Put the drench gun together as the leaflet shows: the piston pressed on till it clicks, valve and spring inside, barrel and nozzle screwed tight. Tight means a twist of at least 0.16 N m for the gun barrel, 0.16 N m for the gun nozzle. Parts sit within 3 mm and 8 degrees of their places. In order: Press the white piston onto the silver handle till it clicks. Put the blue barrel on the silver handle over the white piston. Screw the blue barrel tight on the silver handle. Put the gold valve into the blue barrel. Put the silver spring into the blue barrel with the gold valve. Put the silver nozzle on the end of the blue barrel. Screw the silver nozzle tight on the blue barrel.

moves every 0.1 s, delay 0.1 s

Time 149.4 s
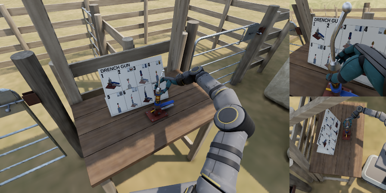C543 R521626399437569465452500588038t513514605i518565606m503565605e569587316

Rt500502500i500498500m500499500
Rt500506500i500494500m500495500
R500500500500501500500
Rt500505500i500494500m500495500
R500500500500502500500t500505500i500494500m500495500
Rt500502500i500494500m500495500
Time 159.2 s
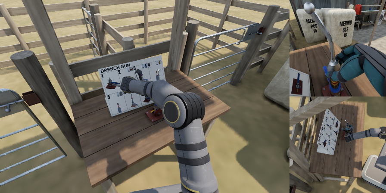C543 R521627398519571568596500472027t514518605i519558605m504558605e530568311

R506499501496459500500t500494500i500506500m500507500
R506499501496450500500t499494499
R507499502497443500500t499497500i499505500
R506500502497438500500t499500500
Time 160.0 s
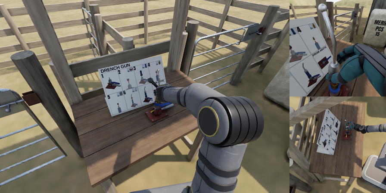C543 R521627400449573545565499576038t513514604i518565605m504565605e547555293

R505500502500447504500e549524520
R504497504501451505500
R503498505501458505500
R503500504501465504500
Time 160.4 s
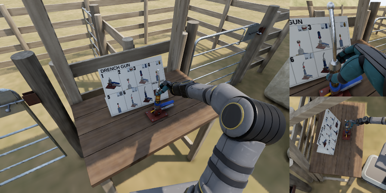C543 R521627399431572509513501599038t513514605i518565605m504565605e560562300

R502501503500476503500
R501501502500486502500
hold
hold
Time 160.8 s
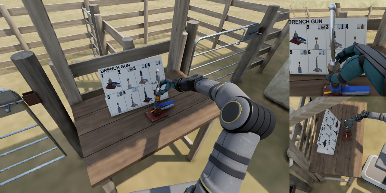C543 R521627399429570490487500599038t513514605i518565605m504565605e563568305

hold
Rt500501500
Rt500505500i500495500m500495500
R501500500500501500500
R501500500500502500500t500505500i500495500m500495500
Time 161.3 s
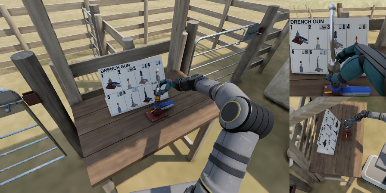C543 R521627399429569490486500599034t513516605i518562605m504563605e563568305

Rt500504500i500495500m499495500
R500499500500502500500t500504500i500495500m499495500
Rt500502500i500497500m500495500
R500500499500502500500t500506499i500496499m500498499
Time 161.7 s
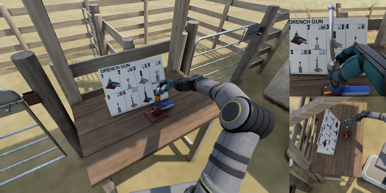C543 R521627399429569491488500599026t513519605i518558606m503558606e563568305

R500500499500502500500t501518495i499489497m501495498
R500500499500507500500t503529489i499482493m500491496
R500499498500514500500t503531487i499479492m500489495
R500499498500525500500t503531487i500478492m500488496
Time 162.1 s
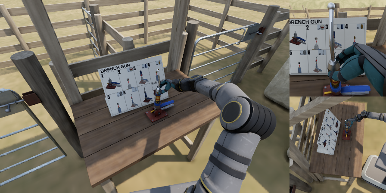C543 R521627399428569494492500600023t513522604i517557605m503557605e563566303

R500499497500535500500
R500500496500544500500i499479492
R499501495499549500500t505531487m501490496e513493477
R499501494499548500500e516501487
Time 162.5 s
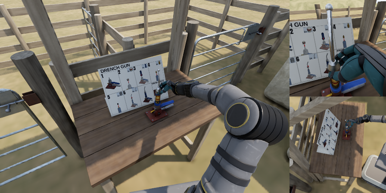C543 R521627399431569521529500596022t510521604i519555605m503555605e562560295

R499500495499543499500e508503498
R498500496500538499500t506532486e495501506
R498500497501535500500e485500512
R498500497501534500500
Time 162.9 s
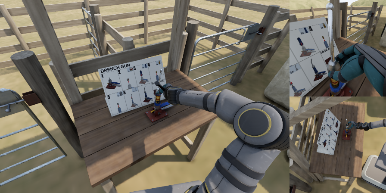C543 R521627399448570550570501572022t512521604i518556605m503556605e563561295

R498500498500534500500
R498500498500534500500
R498500499500534500500
R498500499500534500500
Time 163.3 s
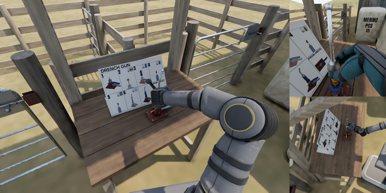C543 R521627398470569565591501542022t511521604i518556605m503556605e556562302

R498500499500533500500t508531487
R498500499500531499500
R498500499500528499500e479521528
R499500499500520499500
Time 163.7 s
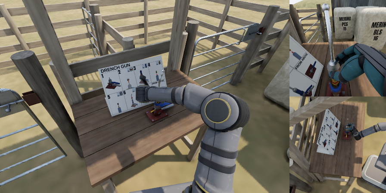C543 R521627398494569572600501508022t509522604i518556605m504556605e548567311

hold
R501500500t511531487
hold
hold
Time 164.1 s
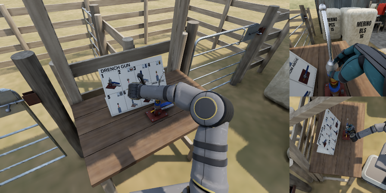C543 R521627398504569572600500494020t510522604i517556605m503555605e546570314

R501500503500504500500
R501500503500509500500
R500500504500515500500
R500500504500519500500
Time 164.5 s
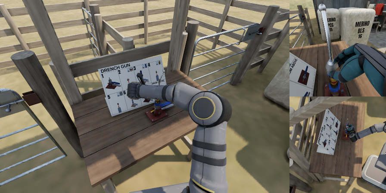C543 R521627398508569572599500489020t510522604i517556605m504555605e544571315

R499500504500520500500
R500501504500519500500t512530488i499479492
R501501504501513500500
hold
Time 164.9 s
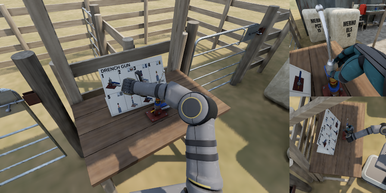C543 R520627397522570568595500469018t509524603i517556605m503554604e538576320

R504501505501503500500
R504501506
hold
hold
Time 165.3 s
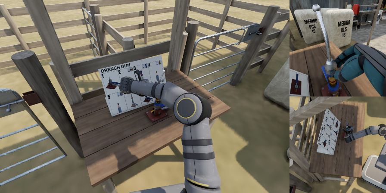C543 R520627397525570567594500465016t510525603i515555605m504553604e537577320

hold
Rt507514496i501489497m500496499
R505500506500499500500t501500500i500499500m500499500
Rt500499500i500501500m500501500
Rt500499500i499502500m500502500
R503501505501498500500t502500500i500502500m500503500
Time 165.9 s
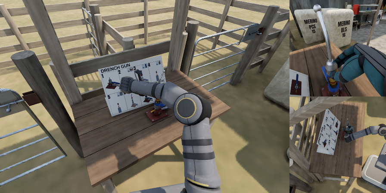C543 R520627397525570567594500465022t507521604i515557605m503554604e537577320

R503501504501497500500t503500500i500502500m500504500
R503500503501492500500t504493501i501508500m500510501
R504500502500485500500t505493501i502509500m500510501
R504499501500475500500t505493500i502505500m500506501
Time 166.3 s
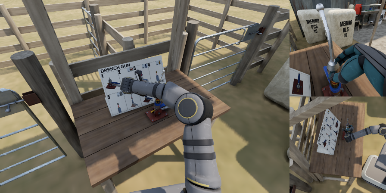C543 R521627398520569569596500472035t511516604i516564605m503563605e539575318

R505499500500468500500t503497500i502500500
R504499500500466500500t501500500
R504500499499469500500t499501500e528478473
R502500499499479500500
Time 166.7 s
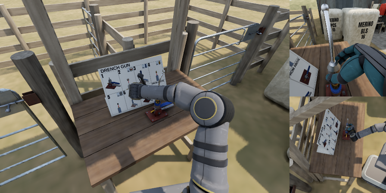C543 R521627398496569572600500506038t513513604i518564605m503565605e548567310

hold
hold
hold
hold
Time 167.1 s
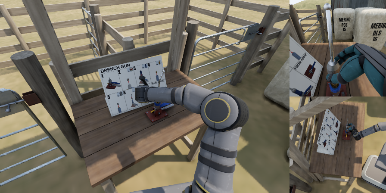C543 R521627398489570571599500515038t513514604i518564605m503565605e551565308

hold
hold
R501500501
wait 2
R501500501t500505500i500495500m500495500
R501500501500501500500
Ri500495500m500495500
R501500501500502500500t500504500i500495500m500494500
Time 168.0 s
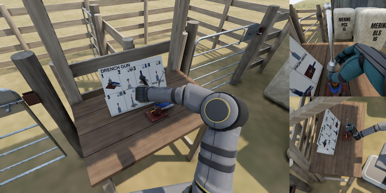C543 R521627398489570571599500515030t513517604i518560605m503560605e551566308

Rt500499500i500495500m500495500
R501500500500502500500i500495500m500494500
Ri500495500m500494500
R500500500500502500500t501507499i500497499m500498499
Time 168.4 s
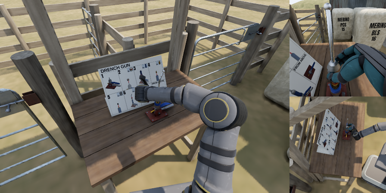C543 R521627399491569571599500513027t512515604i518555606m503555606e550566309

R499500500500506500500t502520495i499490496m500496497
R498500500500512500500t503531490i499484493m500492496
R498499500500519500500t503533488i499481492m501490495
R498499500500524500500i499480492m501489495
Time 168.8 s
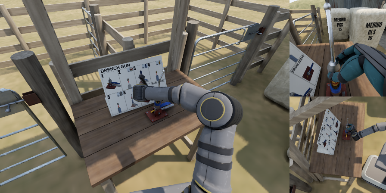C543 R521627399498569572600500503022t512519604i517554605m503555605e548568311

R498499499500527500500m501488495
R498499499500529500500t505528490i500482493m500489496
R497500498500528500500t506531488i501480492m500488495
R498500498500525500500
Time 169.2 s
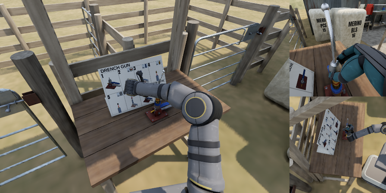C543 R521627399519570569596500474022t509520604i518553605m504556606e540575318

R499500498500517499500t508530489m500486494
R499499497
R500499497
R500499498501502500500
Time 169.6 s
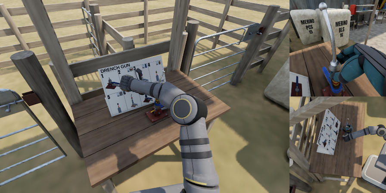C543 R521627399528570566592500460022t509520604i520553605m503556606e535579321

R501499498
Rt510530489
R501499498500501500500
Rt505516496i498490496m500493497
Rt499500500i500499500m500500501
Rt499499500i500501500m500501500
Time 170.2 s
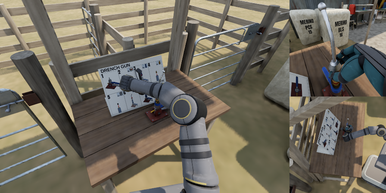C543 R521627399529570566592500460023t509519604i520555606m503556606e535579321

Rt500499500i500501500m500502500
Rt500499500i500502500m500503500
Rt500498500i500502500m500503500
R500497498t502493500i499509500m500508500
R498493495t503488500i499514500m500512499
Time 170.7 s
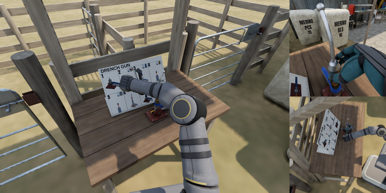C543 R521627398529569566591500459029t509516604i520557606m503560606e535579321

R495485489i498514499m501513499
R492476482t502494500e497481487
R489467475e494472479
R486458468i499502500m500501500e491466471
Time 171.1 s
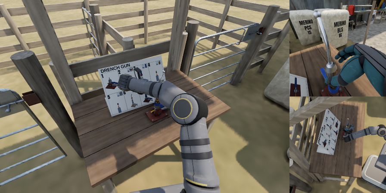C543 R519623395529569566591500459054t512506604i518572605m504573605e534574318

R485454464e489465467
R485454464e490469468
R487459468e491475471
R489465474e492481476
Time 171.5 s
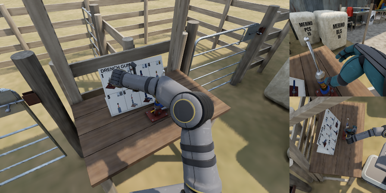C543 R514608384529569566591500460055t512505604i518573605m503573605e532564308

R492475481e493486482
hold
hold
hold
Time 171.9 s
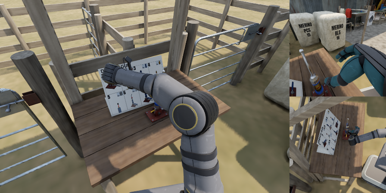C543 R512601378529569566591500459055t512505604i518573605m503573605e530560303

R501499500
hold
R501500501t500504500i500497500m500497500
R505505507500499500500t500507500i500494500m500495500
R509511514500497500500m500495500
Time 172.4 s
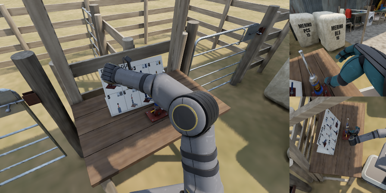C543 R512601378529569566591500460050t512508604i518571605m504571605e530560303

R514515519500491500500t500502500i500499500m500499500
R517517521500485500500t501509500i500495500m500497500
R518518519500479500500t500501500i500499500m500498500
R518518517500476500500t500506500i500495500m500497500
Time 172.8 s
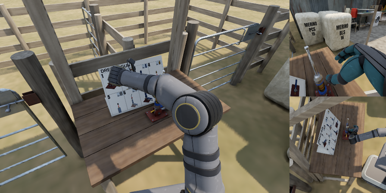C543 R516606384521569569596500472039t513515604i518566605m504567605e533559302

R516520515500474500500t500497500i500501500m500499500
R515521514500474500500
R513522514500473500500
R512523514500474500500
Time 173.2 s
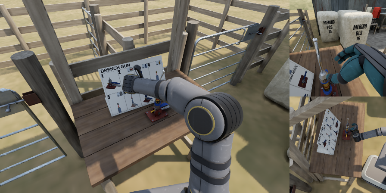C543 R520613389501569572600500500041t513513604i518567605m504566605e538555296

R510524514500474500500
R508525515499476500500
R505524515499478501500
R503524515499482501500
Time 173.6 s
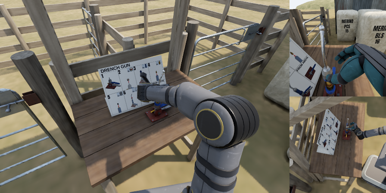C543 R522620394481570569596499527041t513512604i518567605m504566605e541554293

R501521514500488501500
R499518513
R498512510
hold
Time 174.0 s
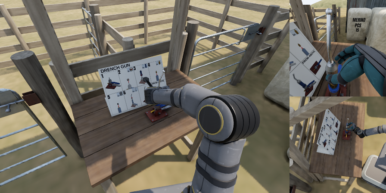C543 R521627398474570567593500537041t513512604i518567605m504566605e543556297

hold
hold
hold
Rt500505500i500495500m500495500
R501500500500501500500
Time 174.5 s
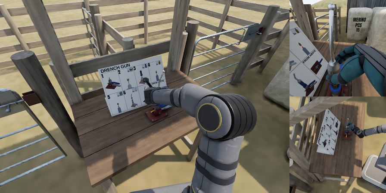C543 R521627399474569567593500537040t513513604i518566605m504566605e543557297

Rt500505500i500495500m500495500
R500500499500502500500t500504500i500495500m500495500
Rt500504500i500495500m500495500
R500500500500502500500i500495500m500495500
